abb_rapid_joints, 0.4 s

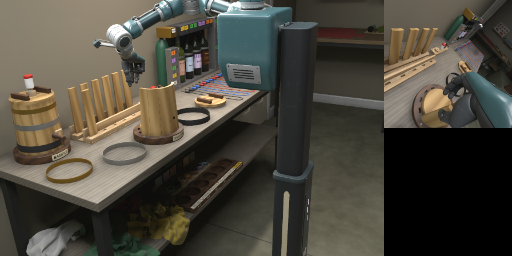R joints 106 14 -118 83 84 -97 139, 592 -75 261, 0 -2 -100, 27 -96 2, 30, tips 15 24 125, 24 69 126, 7 69 126, -10 41 61, -22 39 55. Torso joints 841. Base. Camera -405 1152 676, 47 -80 -37, -87 -49 -4
MoveAbsJ [106.0,13.7,-118.2,82.7,84.0,-97.3,138.9], vmax, fine, tool0;
g_MoveTo 29.9;
Set_thumb [15.3,24.3,124.6];
Set_index [23.9,69.3,125.5];
Set_middle [6.6,69.0,125.8];
Set_ring [-9.6,40.9,60.7];
Set_little [-21.5,39.3,55.0];
Set_torso [841.1];
Set_base [0.0,0.0,0.0];

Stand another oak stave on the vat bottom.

MoveAbsJ [104.2,11.8,-118.6,74.3,73.7,-80.7,110.8], vmax, fine, tool0;
g_MoveTo 30.8;
Set_thumb [15.4,23.3,124.6];
Set_index [23.9,69.6,125.5];
Set_middle [6.5,69.3,125.8];
Set_ring [-9.6,39.3,64.7];
Set_little [-21.1,39.3,59.0];
